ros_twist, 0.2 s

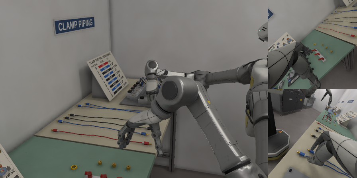R 621 -134 911, -17 -3 -98, -21 98 0, 12, tips 15 30 134, 17 71 135, 7 47 80, -11 44 72. L 403 529 1052, 0 0 -100, -100 0 0, 104, tips 9 10 133, 25 -112 135, 7 -113 135, -11 -113 131. Base. Camera 120 1146 1469, 43 -85 -32, -89 -45 -1

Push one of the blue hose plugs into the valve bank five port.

right_twist: {linear: {x: 0.002, y: -0.004, z: -0.001}, angular: {x: 0.00, y: 0.00, z: 0.00}}
right_gripper: {position: 0.012}
right_thumb: {thumb_x: 0.000, thumb_y: 0.000, thumb_z: 0.000}
right_index: {index_x: 0.000, index_y: 0.000, index_z: 0.000}
right_middle: {middle_x: 0.000, middle_y: 0.000, middle_z: 0.000}
right_ring: {ring_x: 0.000, ring_y: 0.000, ring_z: 0.000}
left_twist: {linear: {x: 0.000, y: 0.000, z: 0.000}, angular: {x: 0.00, y: 0.00, z: 0.00}}
left_gripper: {position: 0.104}
left_thumb: {thumb_x: 0.000, thumb_y: 0.000, thumb_z: 0.000}
left_index: {index_x: 0.000, index_y: 0.000, index_z: 0.000}
left_middle: {middle_x: 0.000, middle_y: 0.000, middle_z: 0.000}
left_ring: {ring_x: 0.000, ring_y: 0.000, ring_z: 0.000}
cmd_vel: {linear: {x: 0.000, y: 0.000}, angular: {z: 0.00}}
